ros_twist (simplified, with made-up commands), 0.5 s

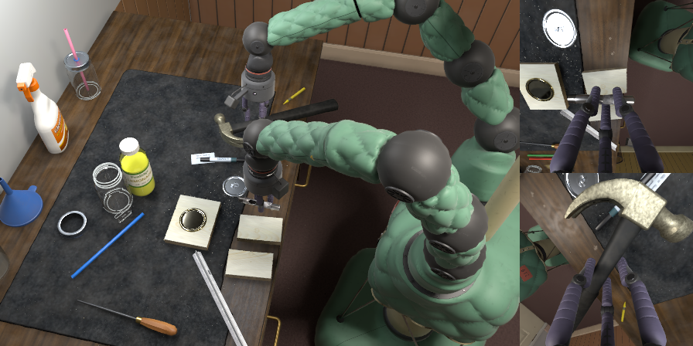R 588 0 102, -7 15 -99, 95 31 -2, 38. L 449 216 110, 1 -5 -100, -70 -71 2, 22. Camera 141 778 1114, 29 -51 -81, -87 -50 0

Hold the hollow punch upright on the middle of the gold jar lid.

right_twist: {linear: {x: -0.025, y: 0.054, z: 0.029}, angular: {x: 0.37, y: 0.20, z: -0.17}}
right_gripper: {position: 0.028}
left_twist: {linear: {x: 0.046, y: 0.025, z: 0.016}, angular: {x: -0.44, y: -0.10, z: 0.50}}
left_gripper: {position: 0.000}
